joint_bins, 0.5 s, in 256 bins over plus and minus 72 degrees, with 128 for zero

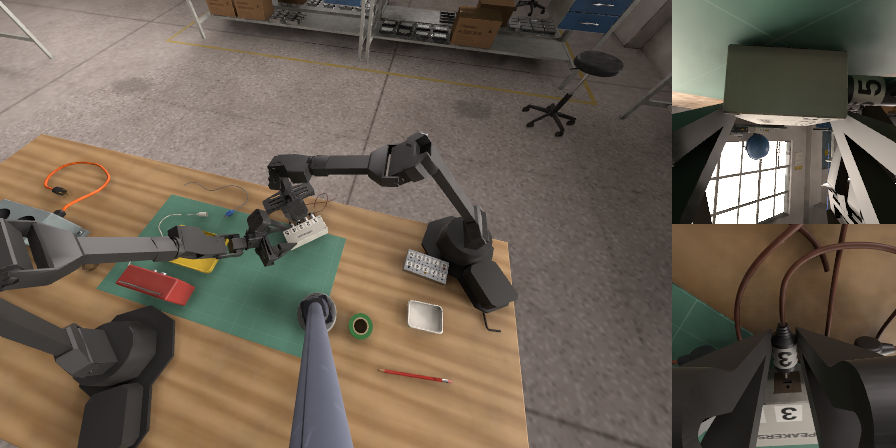R joints 59 44 60 7 83 -133, 305 -12 24, -17 -4 -98, 18 -98 1, 14. L joints 63 18 129 148 28 -161, 237 19 37, 16 -84 -52, 98 18 1, 55. Camera -97 -20 649, 47 -15 -87, -31 -95 0

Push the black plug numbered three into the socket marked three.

129 126 131 128 127 128 15 128 128 128 127 128 128 176
